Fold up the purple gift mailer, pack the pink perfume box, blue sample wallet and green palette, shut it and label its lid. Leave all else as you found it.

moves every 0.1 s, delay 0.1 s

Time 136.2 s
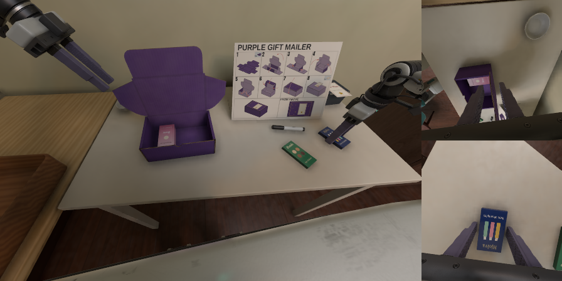C552 R629611342500600500414500449069e633532268 L422558351545589504485503599036e399517276

R500500500500500500495
hold
R500500500500500500495
hold
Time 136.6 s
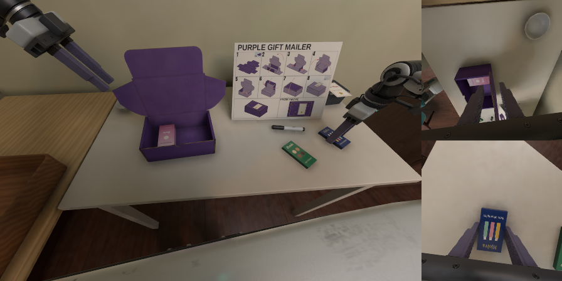C552 R629611342500600500414500449059e633532268 L422558351545589504485503599036e399517276

R500500500500500500495
R500499500
R500496500500500500495
R500489500
R500482500
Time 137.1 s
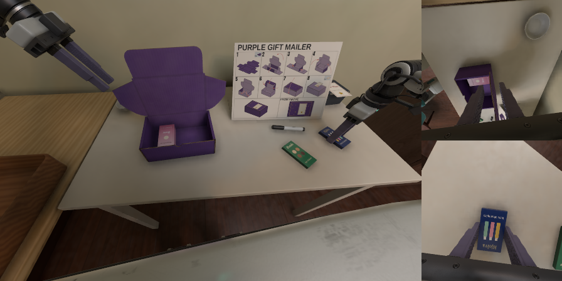C552 R629611342500600500414500449056e633532268 L422558351545589504485503599036e399517276

R500473500
R500465500
R501460500
R500461500
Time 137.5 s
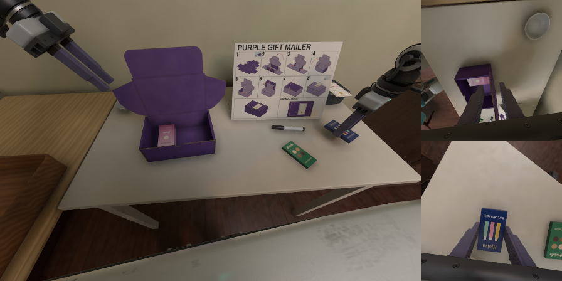C552 R629599342500600501414500449056e633531266 L422558351545589504485503599036e399517276

R500476500
R500492500
hold
hold
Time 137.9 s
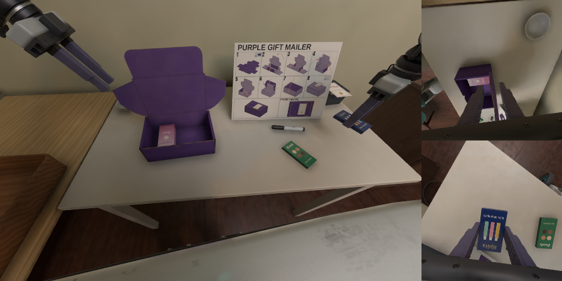C552 R629588342500600500414500449056e633529267 L422558351545589504485503599036e399517276

R476500500500486500500
R452499501500473500500e496493506
R443498501500469500500
R443497500500469500500
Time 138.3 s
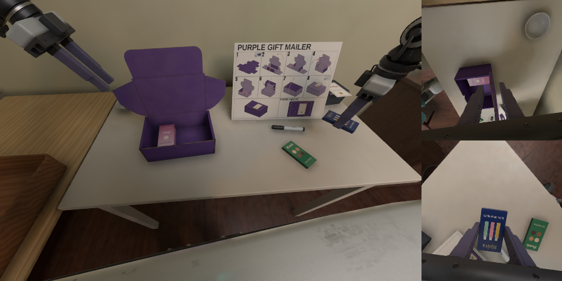C552 R619588342501600500426501433056e632528268 L422558351545589504485503599036e399517276

R443499499499469501500
R443499500499470501500
R444498501500470501500
R444498500500469501500
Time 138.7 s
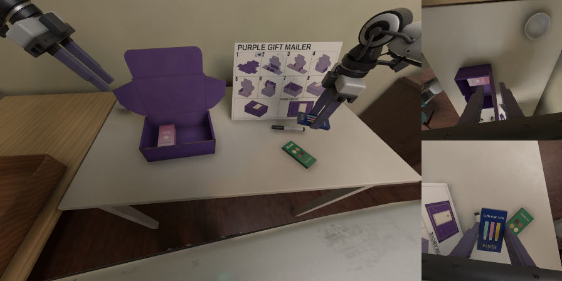C552 R590587342501600500470500405056e628525276 L422558351545589504485503599036e399517276

R444498500500469501500e480490526
R444499500500470500500
R444498500500470500500
R444498500500469501500
